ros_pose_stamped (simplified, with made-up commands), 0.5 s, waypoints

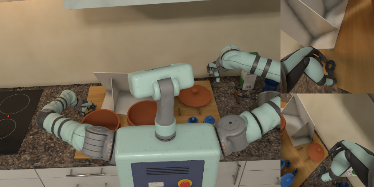R 409 -233 339, 0 0 -100, 97 24 0, 26, tips 13 13 91, 13 66 92, 5 37 62. L 562 400 12, 0 0 -100, -70 71 0, 17, tips 14 -18 91, 14 -58 92, 5 -37 58. Base. Camera -557 34 1127, 75 5 -66, 0 -100 -7
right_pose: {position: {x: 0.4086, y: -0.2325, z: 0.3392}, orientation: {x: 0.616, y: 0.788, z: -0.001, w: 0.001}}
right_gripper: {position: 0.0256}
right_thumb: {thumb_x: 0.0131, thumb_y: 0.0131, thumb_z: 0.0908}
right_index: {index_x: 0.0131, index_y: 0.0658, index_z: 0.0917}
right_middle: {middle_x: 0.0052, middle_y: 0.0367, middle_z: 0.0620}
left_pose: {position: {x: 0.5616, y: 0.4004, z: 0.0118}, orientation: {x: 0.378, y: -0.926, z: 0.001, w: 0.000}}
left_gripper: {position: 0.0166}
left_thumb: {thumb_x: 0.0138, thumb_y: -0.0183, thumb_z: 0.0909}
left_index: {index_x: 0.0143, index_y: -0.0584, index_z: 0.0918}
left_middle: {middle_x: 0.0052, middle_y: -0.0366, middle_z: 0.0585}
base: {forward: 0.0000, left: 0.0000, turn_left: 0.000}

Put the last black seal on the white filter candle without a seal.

right_pose: {position: {x: 0.4086, y: -0.2328, z: 0.3391}, orientation: {x: 0.615, y: 0.788, z: 0.000, w: 0.002}}
right_gripper: {position: 0.0254}
right_thumb: {thumb_x: 0.0130, thumb_y: 0.0129, thumb_z: 0.0908}
right_index: {index_x: 0.0129, index_y: 0.0660, index_z: 0.0917}
right_middle: {middle_x: 0.0052, middle_y: 0.0367, middle_z: 0.0621}
left_pose: {position: {x: 0.5617, y: 0.4003, z: 0.0356}, orientation: {x: 0.376, y: -0.927, z: 0.002, w: 0.001}}
left_gripper: {position: 0.0018}
left_thumb: {thumb_x: 0.0138, thumb_y: -0.0211, thumb_z: 0.0897}
left_index: {index_x: 0.0146, index_y: -0.0544, index_z: 0.0904}
left_middle: {middle_x: 0.0052, middle_y: -0.0366, middle_z: 0.0553}
base: {forward: -0.0001, left: 0.0000, turn_left: 0.000}
